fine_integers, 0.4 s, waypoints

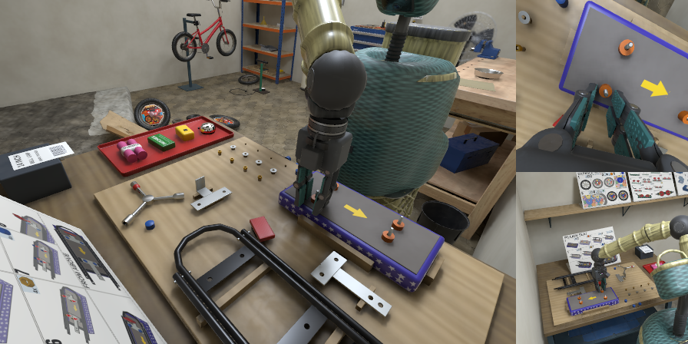R 615 186 75, -1 0 -100, -20 98 0, 28. Camera 978 428 415, -55 -62 -56, -77 64 5
61452,18627,7458,3196,-31180,-42,2790

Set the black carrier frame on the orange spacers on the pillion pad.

61759,18864,9680,3949,-31097,-46,4189
